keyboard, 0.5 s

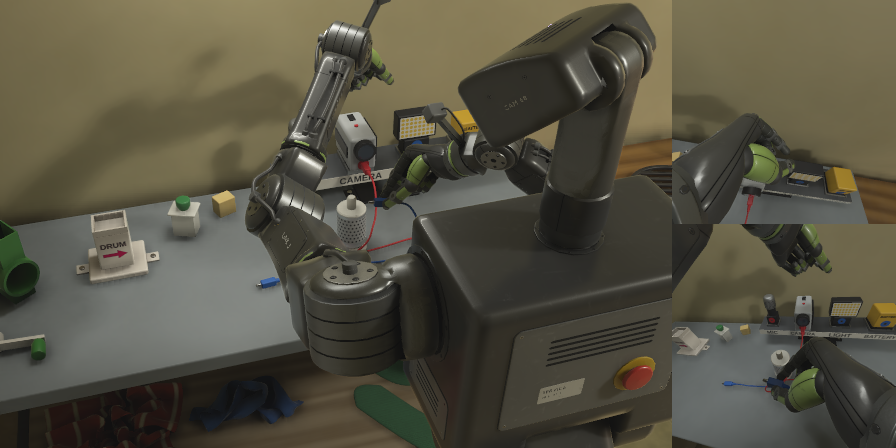R 81 758 1052, -64 75 -17, -15 9 98, 3, tips 16 31 124, 16 53 126, 7 44 65, -10 42 58, -22 41 52. L 81 665 1288, 63 69 37, 60 -12 -79, 0, tips 15 -36 124, 16 -58 125, 6 -44 74, -10 -40 66, -22 -39 60. Base. Camera 926, 0 61 79, 100 0 0

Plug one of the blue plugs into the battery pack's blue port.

R> d43 f12 w42 k10 e18 j5 x3
